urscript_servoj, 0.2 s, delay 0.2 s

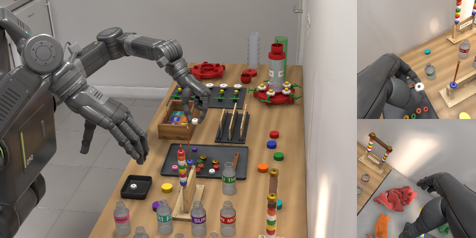R joints 135 59 -79 98 -87 103 -140, 436 -302 431, 0 0 -100, 100 0 0, 96, tips 15 -12 123, 21 106 124, 4 106 125, -13 107 122, -28 104 102. L joints 120 71 -104 111 93 -56 43, 492 255 216, -4 -34 -94, -99 11 0, 7, tips 15 -31 124, 15 -61 125, 7 -45 63, -10 -43 56, -22 -41 51. Torso joints 233. Base. Camera 745 -1081 914, -20 87 -46, 98 20 -5
servoj([2.3489, 1.0217, -1.3788, 1.7167, -1.5193, 1.7904, -2.4404]) # right
rq_move(0) # right
set_thumb([0.015, -0.012, 0.123]) # right
set_index([0.021, 0.106, 0.124]) # right
set_middle([0.004, 0.106, 0.125]) # right
set_ring([-0.013, 0.107, 0.122]) # right
set_little([-0.028, 0.104, 0.102]) # right
servoj([2.0991, 1.2309, -1.8092, 1.9460, 1.6205, -0.9699, 0.7571]) # left
rq_move(236) # left
set_thumb([0.015, -0.031, 0.124]) # left
set_index([0.015, -0.061, 0.125]) # left
set_middle([0.007, -0.045, 0.063]) # left
set_ring([-0.010, -0.043, 0.056]) # left
set_little([-0.022, -0.041, 0.051]) # left
set_torso([0.233])
set_base([0.000, 0.000, 0.0000])

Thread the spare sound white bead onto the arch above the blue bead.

servoj([2.3516, 1.0198, -1.3768, 1.7148, -1.5188, 1.7927, -2.4405]) # right
servoj([2.1790, 1.0825, -1.7471, 1.9989, 1.5531, -1.0865, 1.0858]) # left
rq_move(255) # left
set_thumb([0.016, -0.042, 0.121]) # left
set_index([0.017, -0.050, 0.122]) # left
set_little([-0.021, -0.041, 0.051]) # left
set_base([0.000, 0.000, -0.0001])
